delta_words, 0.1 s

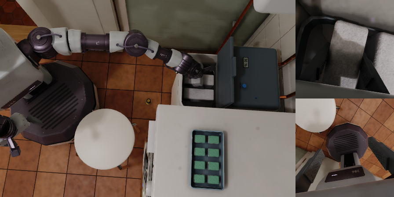R -449 907 87, 0 100 0, -75 0 -66, 104. L 293 1270 398, 45 89 -3, -7 0 -100, 60. Camera 1709, 0 97 23, 100 0 0

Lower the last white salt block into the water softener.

R right 0 L up 3 tipaway 0 close 10
